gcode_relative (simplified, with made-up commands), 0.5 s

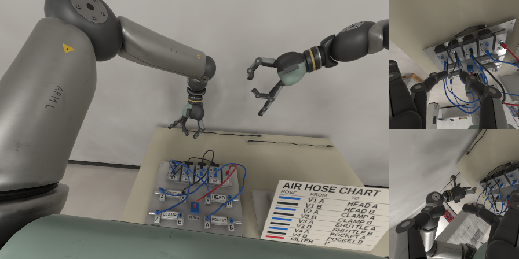R 558 -144 1314, 19 76 -62, -55 -43 -71, 30, tips 0 -25 129, 23 102 129, 0 23 131, -23 102 129. L 500 59 1091, -37 8 -92, -37 -93 7, 24, tips 0 21 144, 23 -103 129, 0 -20 146, -23 -103 129. Base. Head 6 49. Camera 133 5 1555, 65 7 -76, 10 -99 0

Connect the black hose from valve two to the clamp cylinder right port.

T1 G91 G1 X-0.1 Y0.3 Z0.1 A0.0 B0.0 C0.0 S30.1
T2 G91 G1 X4.8 Y-11.2 Z-101.2 A-7.5 B-6.0 C-6.9 S23.5
